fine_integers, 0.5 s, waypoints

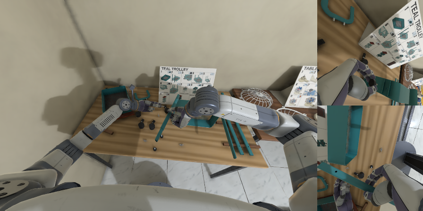R 448 -30 251, 47 75 -47, -23 -41 -88, 16, tips 15 31 124, 24 62 125, 7 62 125, -10 43 56, -22 42 51. L 573 39 159, -4 -99 -11, -71 -5 70, 14, tips 16 -30 124, 24 -59 125, 7 -60 126, -10 -43 56, -22 -42 51. Base. Head 5 49. Camera 128 6 679, 65 5 -76, 8 -100 0
44766,-2987,25077,-20014,5542,-3568,1616,1476,3060,12422,2360,6155,12531,666,6197,12543,-998,4334,5571,-2174,4156,5093,57297,3878,15852,15669,-6850,5629,1408,1580,-3035,12443,2393,-5902,12532,655,-5984,12585,-970,-4292,5580,-2187,-4182,5050,0,0,0,816,8588

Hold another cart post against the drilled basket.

46118,-1677,18844,-21472,2301,-2855,155,1603,4070,12181,2292,5650,12415,590,5728,12340,-1029,4278,5583,-2105,4070,5176,57292,3887,15858,15664,-6851,5631,0,1780,-4235,12143,2323,-5499,12398,603,-5450,12345,-1021,-4248,5595,-2122,-4103,5123,-1,6,0,829,8592
